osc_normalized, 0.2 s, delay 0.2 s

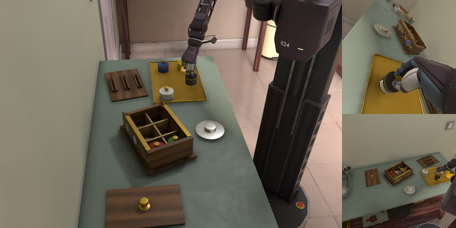R 221 -388 83, -1 0 -100, 96 27 0, 10, tips 13 30 104, 19 51 105, 5 53 105, -8 34 53, -18 33 49. Base. Camera 1314 406 914, -60 -50 -62, -65 76 1

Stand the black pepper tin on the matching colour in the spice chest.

[0.141, 0.067, 0.195, 0.005, -0.009, 0.020, 1.00, 0.000, -0.017, 0.006, 0.005, 0.007, 0.004, 0.001, 0.011, 0.005, 0.000, 0.000, 0.000, -0.003, -0.005, -0.007, 0.000, 0.000, 0.000]
